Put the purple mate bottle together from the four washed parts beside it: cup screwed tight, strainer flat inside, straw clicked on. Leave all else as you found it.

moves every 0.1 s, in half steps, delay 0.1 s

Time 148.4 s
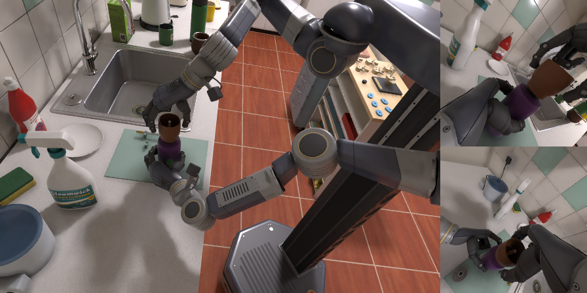C547 R488630384500600502405501468069t515504624i523588625m507589625r490540566l478539559e540566465 L489656383508524597600500492058t515490624i524417625m506417626r490457556l478458551e573606349

R502496499497426499500e523524520
R502496499498426501500
R503498498498424501500e497542502
R504500499500424500500
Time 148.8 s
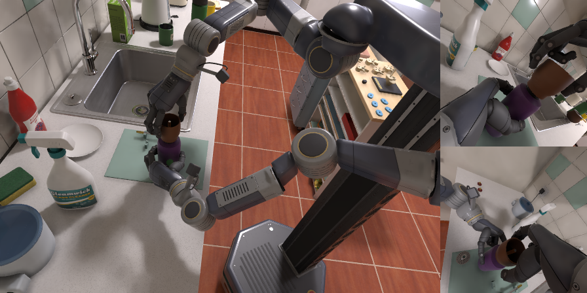C547 R488629384500600501438501422069t515504624i523588625m507589625r490540566l478539559e545571470 L489656383508524597600500492058t515490624i524417625m506417626r490457556l478458551e573606349

R503498498500416500500
R503498498500406500500e451546458
R503498498500402500500
R505498497500400500500e438512436
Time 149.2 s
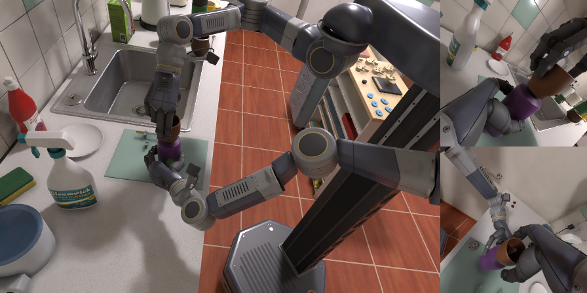C547 R488629384500600501497501400069t515504624i523588625m507589625r490540566l478539559e539581465 L489656383508524597600499492058t515490624i524417625m506417626r490457556l478458551e573606349

R505498497500400500500
R503496498501404502500e441492422
R504498499501414502500
R503498501501428502500e462488436
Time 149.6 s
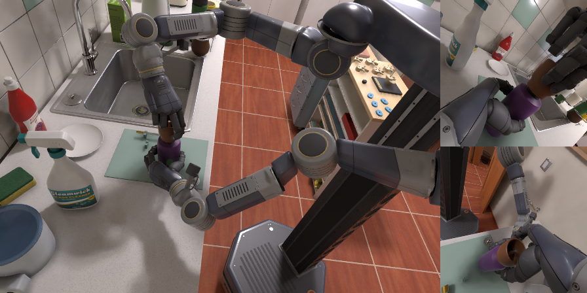C547 R488629383500600500566500424069t515504624i523588625m507589625r490540566l478539559e526583450 L489656383508524597600499492058t515490624i524417625m506417626r490457556l478458551e574606349

R503498501502456499500
R504498499
R504498499501498502500
hold
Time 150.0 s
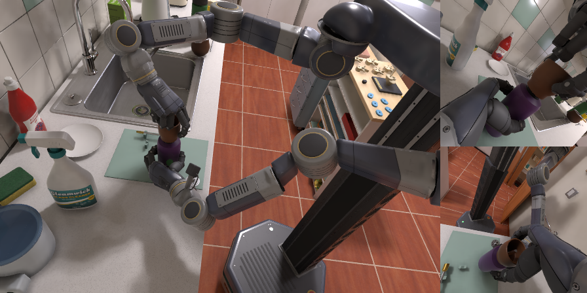C547 R488629383500600500588500452069t515504624i523588625m507589625r490540566l478539559e521581442 L489656383508524597600499492058t515490624i524417625m506417626r490457556l478458551e574606349

Rt500504500i500497500m500497500
Rt500506500i500495500m500495500
Ri500495500m500495500
Rt500505500i500495500m500495500
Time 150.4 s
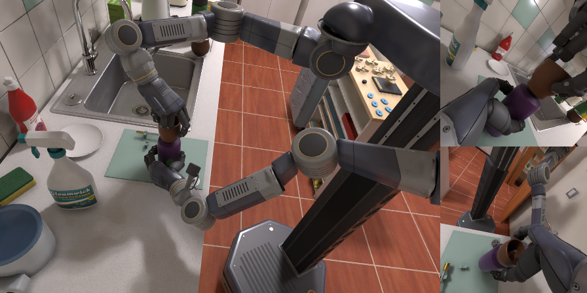C547 R488629383500600500588500452063t515507624i523585625m507586625r490540566l478539559e521581442 L489656383508524597600499492058t515490624i524417625m506417626r490457556l478458551e574606349

Rt500505500i500495500m500495500
Ri500501500m499500500
Rt500499500i500499500m499500500
Rt501510499i500494499m500495499r500500499l501500499
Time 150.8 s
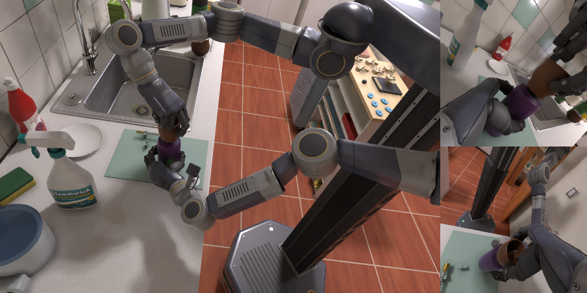C547 R489629383500600500588501452056t515512624i524583625m506583625r490540566l478539559e521581442 L489656383508524597600499492058t515490624i524417625m506417626r490457556l478458551e574606349

Rt502521497i499488499m500488498r500500497l501500497
Rt502530493i499484498m500484496
R503498501500504500500t502529494r500500497l501500497
R503500501500526500500t502530493i498483498m500484496r500500497
R504500499500554500500l501501498e524504544
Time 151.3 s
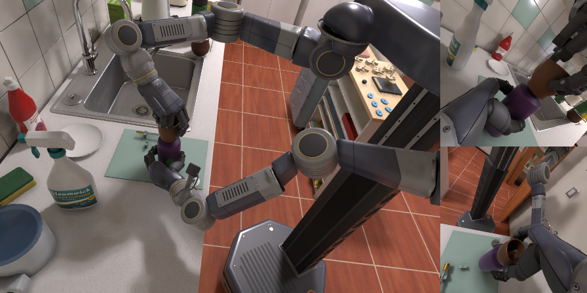C547 R488629383500600500586500449051t514515624i524581625m506581625r490540562l479539556e522582444 L489656383508524597600499492058t515490624i524417625m506417626r490457556l478458551e574606349

R503500501500578500500t503530493r500500497l500500498
R503502501500592500500
R503502501500598500500r500501497l500500498e558508572
R502502499501600502500
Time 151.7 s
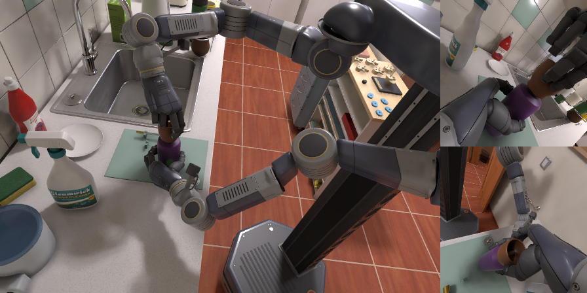C547 R489629383500600501550501413051t514515624i524581625m506581625r490540559l479539554e529583455 L489656383508524597600499492058t515490624i524417625m506417626r490457556l478458551e573606349

R502502499501600502500e559478559
R502504499498598501500t503530493r500501499l500501499
R502504499498588501500e541438533
R502504499501578502500
